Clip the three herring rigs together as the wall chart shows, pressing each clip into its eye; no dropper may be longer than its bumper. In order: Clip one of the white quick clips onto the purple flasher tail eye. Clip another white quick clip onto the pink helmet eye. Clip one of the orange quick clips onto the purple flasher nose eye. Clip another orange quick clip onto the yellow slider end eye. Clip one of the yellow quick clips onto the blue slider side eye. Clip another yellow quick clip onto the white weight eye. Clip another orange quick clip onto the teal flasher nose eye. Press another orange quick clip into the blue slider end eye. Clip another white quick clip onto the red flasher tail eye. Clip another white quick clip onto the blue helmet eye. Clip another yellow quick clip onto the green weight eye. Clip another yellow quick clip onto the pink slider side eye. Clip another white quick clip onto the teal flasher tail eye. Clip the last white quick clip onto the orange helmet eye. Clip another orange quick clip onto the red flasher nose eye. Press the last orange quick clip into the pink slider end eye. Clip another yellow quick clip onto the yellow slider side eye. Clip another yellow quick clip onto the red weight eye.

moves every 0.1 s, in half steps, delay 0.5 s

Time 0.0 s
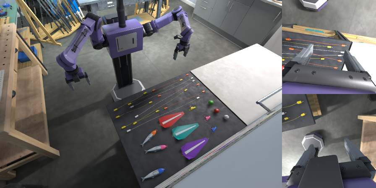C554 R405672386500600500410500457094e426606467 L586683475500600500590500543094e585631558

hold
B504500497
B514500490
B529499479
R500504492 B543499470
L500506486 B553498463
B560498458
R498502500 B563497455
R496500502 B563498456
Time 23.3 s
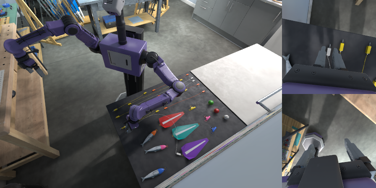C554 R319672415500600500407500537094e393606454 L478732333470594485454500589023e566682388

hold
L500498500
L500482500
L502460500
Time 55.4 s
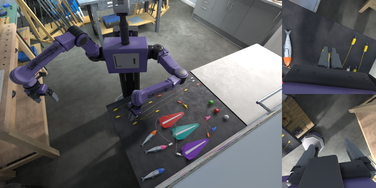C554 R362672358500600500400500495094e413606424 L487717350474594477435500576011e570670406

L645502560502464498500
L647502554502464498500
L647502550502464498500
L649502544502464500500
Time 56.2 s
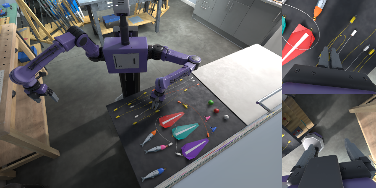C554 R362672358500600500400500495094e413607424 L530717371484594469411500546011e602668440

L653502532502464498500e497490602
L651502532500464498500e492488592
L651502530500464500500e488490580
L653500530500464500500e488490572
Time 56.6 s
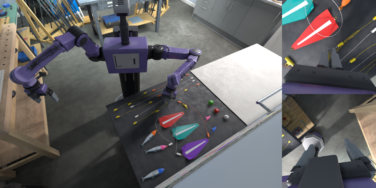C554 R362672358500600500400500495094e413607424 L553717377490594467404500528011e608667461

L653500530500464500500
L653498530500464498500
L651500530500464498500
L651500530500464498500
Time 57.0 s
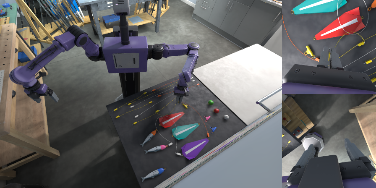C554 R362672358500600500400500495094e413606424 L577717382497594466400500508011e608666477

L651500522500464498500
L650498508500462500500
L639498475500462500500
L622500441500464500500
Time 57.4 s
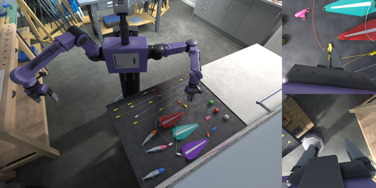C554 R362672358500600500400500495094e413606424 L601717386503594466401499489011e606664488

L580500402500464498500
L541500373500464498500
L500502356500464496500
L476504349500464496500
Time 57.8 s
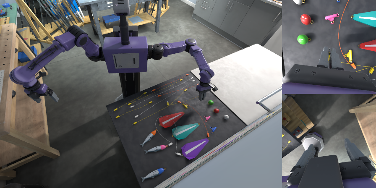C554 R362671358500600500400500495094e413606424 L624717389510594467405499470011e606665490

L462514349500464498500
L460526355498464498500e464516347
L465550379498466498500e459526371
L470568409498472498500e462532401
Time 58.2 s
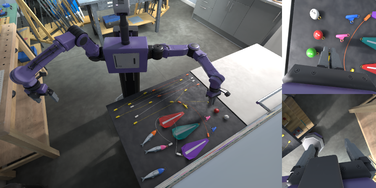C554 R362671358500600500400500495094e413606424 L637717375515594471412499452011e608666476

L479570445498480498500e474524439
L487558474e485522470
L494536490e494510488
Le498504494
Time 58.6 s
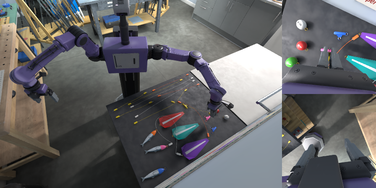C554 R362672358500600500400500495094e413606424 L634719355520594474422500438011e606667452

L498506498
hold
hold
hold
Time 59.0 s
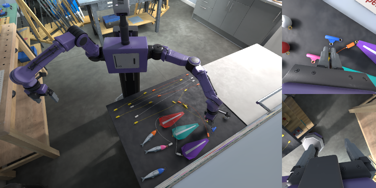C554 R362672358500600500400500495094e413606424 L630730344525594477431500428011e601671439

L502502494
L504504490
L506508484
L508510482
L508514486
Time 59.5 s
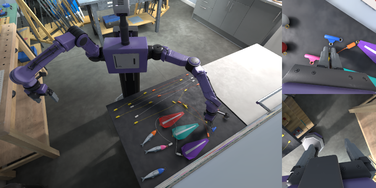C554 R362672358500600500400500495094e413607424 L630731343525594476431500428011e601671439

L504518490
L502522496
L502524498
L500524498
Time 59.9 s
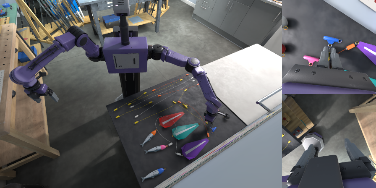C554 R362672358500600500400500495094e413607424 L631732342525594476431500428011e600672437

L502532498
L502538498502500502500
L504542496
hold
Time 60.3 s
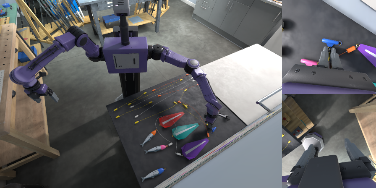C554 R362672358500600500400500495094e413607424 L631734340525594476431500428011e599673435

hold
hold
hold
L502516498
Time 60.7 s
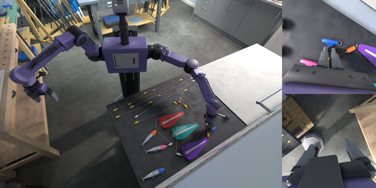C554 R361672359500600499400500495094e413606424 L631735340526593475431500428011e599673434

L502496500
L502492500
L500492500502500502510
L500494500500500500507
hold
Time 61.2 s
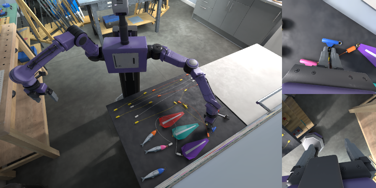C554 R361672359500600499400500495094e413607424 L631735340525593475431499428011e598674434

hold
L500494500500504500500
L496472504500516500500
L490442510498534500516
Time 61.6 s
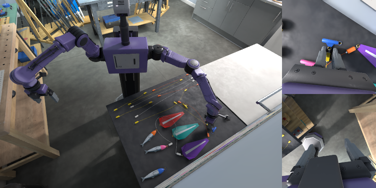C554 R362672357500600500400500495094e413607424 L632735340524594476431500428021e599673434

L473426525496564498500
L457426541494592498500
L441442557494610498500
L430458566492620498500
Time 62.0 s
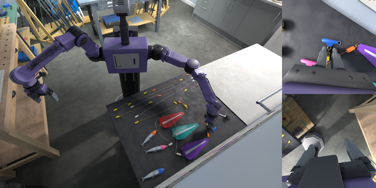C554 R362671358500600500400500495094e413607424 L631734340525594476430500429018e599673435

L424472572492622500500
L420480576492624502500
L418488576492624504500
L418494576492624506500
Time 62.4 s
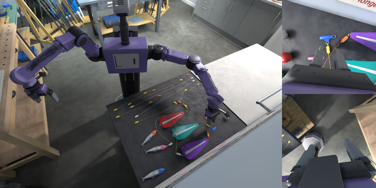C554 R362672358500600500400500495094e413607424 L627723344516593467410500456034e603669443

L418498576492624506500
L420498576494624508500
L418500578496626508500
L418500578498626510500
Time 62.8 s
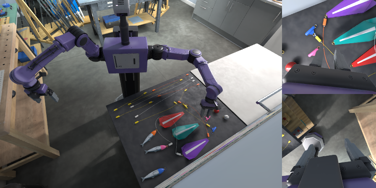C554 R362671358500600500400500495094e413607424 L616719355493592461402500519034e607668458

L418500576498626510500
L418502576500624510500
L418506576502624510500
L422512574502622510500
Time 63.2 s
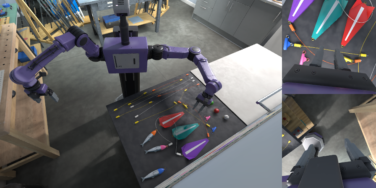C554 R362671358500600500400500495094e413607424 L603718367468590471434501575034e608667465

L430526566504616510500
Re500498500 L443538553506604508500e491512452
L463542535506578506500
L480538519504550504500
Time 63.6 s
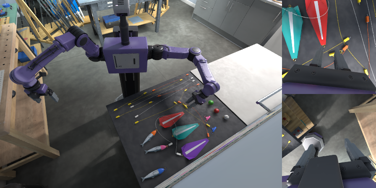C554 R362672358500600500400500495094e413607424 L591719378453588497495500600034e608667464

L492526510502526502500
hold
hold
hold
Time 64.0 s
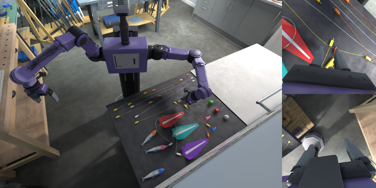C554 R362671358500600500400500495094e413607424 L580722388456586527553500585034e607668458

hold
L486508514500500500489
L471518527500498500500
L459528537
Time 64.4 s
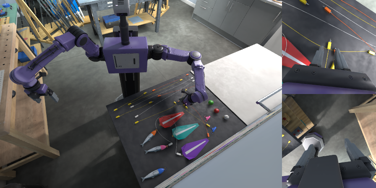C554 R362672358500600500400500495094e413606424 L579727390460585535566500575034e607669454

L457534539
L467534531
L482530518
L492522508
L498512502500498500477
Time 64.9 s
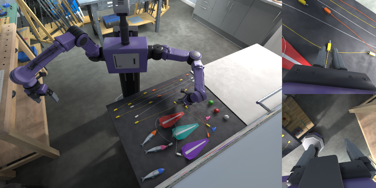C554 R362672358500600500400500495094e413606424 L577728391460585535566500575023e607669455

hold
hold
hold
L500496500
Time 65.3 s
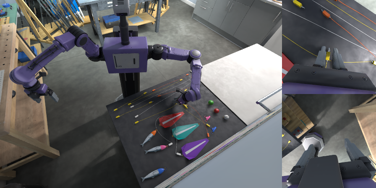C554 R362672358500600500400500495094e413606424 L572733396460585534565500576023e608670459

L500482500
L502462500500494500500
L514438494500464500500
L532422487500430500500
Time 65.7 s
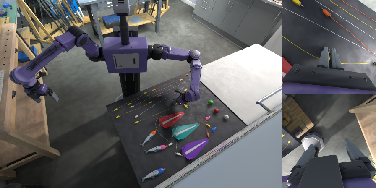C554 R362672358500600500400500495094e413606424 L571734397460585534565500576011e608670459

L557420475500398502500
L579430466500382502500e502480586
L595446458500374502500e496482584
L605462453500370502500e494486578
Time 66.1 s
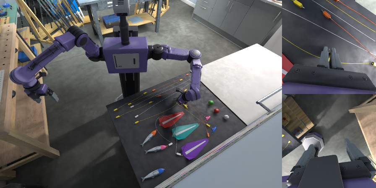C554 R362672358500600500400500495094e413606424 L571731397460585533563500577011e608669459

L609474449500368500500e492488572
L613482449498368500500
L613488449498368500500
L615492449498368500500
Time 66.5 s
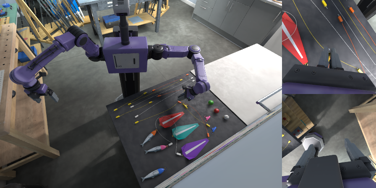C554 R362671358500600500400500495094e413606424 L580719393448585509517500599011e609667470

L615496449498368500500
L613498449498368500500
L613500449498368498500
L613500447498368498500
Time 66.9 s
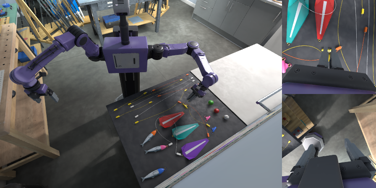C554 R362672358500600500400500495094e413606424 L597715385455585474449499586011e608665481

L613500447498368498500
L613500447498368498500
L613502447500368496500
L613504445500368496500
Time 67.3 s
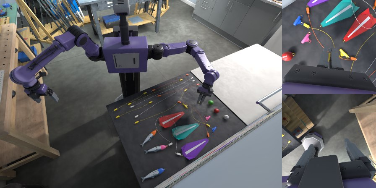C554 R362672358500600500400500495094e413606424 L615715377482585451405499532011e607665486

L611514445500366496500
Re500500502 L605524449500368496500e482522339
L585544458500376496500
L561560470500392496500
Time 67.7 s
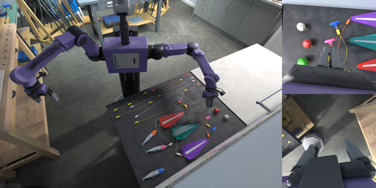C554 R362671358500600500400500495094e413606424 L632715370518585451407498464011e608665481

L534564483502426496500
L514554492502458496500
L504536498
hold
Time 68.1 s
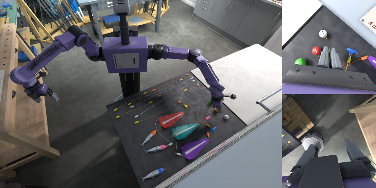C554 R362672358500600500400500495094e413606424 L650717362545586475453499412011e608667461

hold
hold
hold
hold
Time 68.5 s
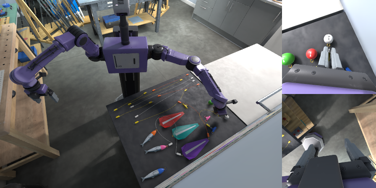C554 R362672357500600500400500495094e413606424 L656726359552585495491500400011e603671442

L504502500
L510504500
L518508500
L520510501
L518514500
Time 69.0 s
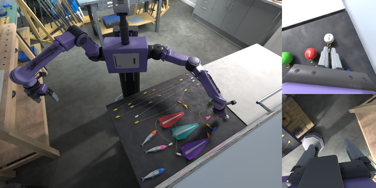C554 R362672358500600500400500495094e413606424 L656728359553585496492500400011e602672440

L510516500
L504514500
hold
L498504506
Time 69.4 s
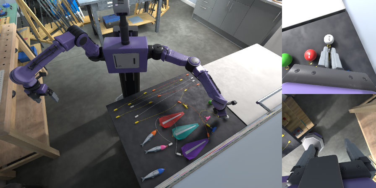C554 R362672358500600500400500495094e413606424 L658729359553585496492500400011e602672440

L494504510498500498500
L492508510498500490500
L492510508499500480500
L492514506499500472500
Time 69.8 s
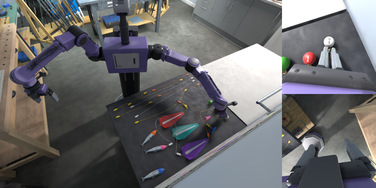C554 R362672358500600500400500495094e413606424 L660731359553585496492500400011e601673439

L492516504499500470500
L498520502499500478500
L506526500
L514530500500498496500
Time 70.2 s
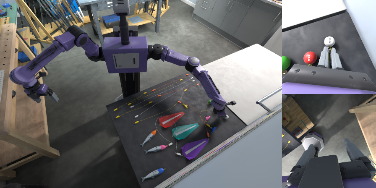C554 R362672358500600500400500495094e413606424 L659731359556583495492499400011e602673441

L520538499
L524544499
L528550499
L528552499
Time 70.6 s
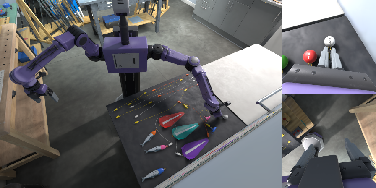C554 R362672358500600500400500495094e412606424 L658732360567574494491500400011e603674443

hold
hold
hold
hold
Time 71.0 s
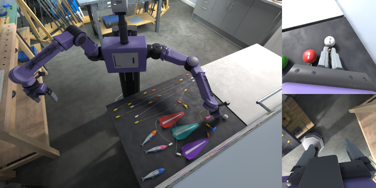C554 R360672359501600499400501495094e412606424 L658733360569572493492499400011e602674442

hold
L524546501
L526548501
hold
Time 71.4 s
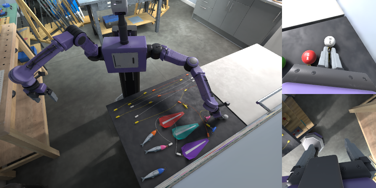C554 R360672359501600499400501495094e413606424 L659734360569572493492499400011e602675441

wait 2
L510516502
L498490504
L496486504
L494486504502500502510
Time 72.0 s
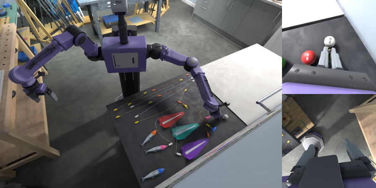C554 R360672359501600499400501495094e413606424 L659734359569572493492498400011e602675441

L494486504500500502507
hold
hold
hold
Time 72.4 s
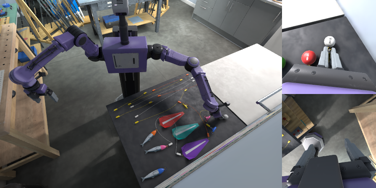C554 R362672358500600500400500495094e412606424 L659734359569572494492500400011e602675442

hold
L498496502500502500500
L490462504500514500500
L476428509500532500516
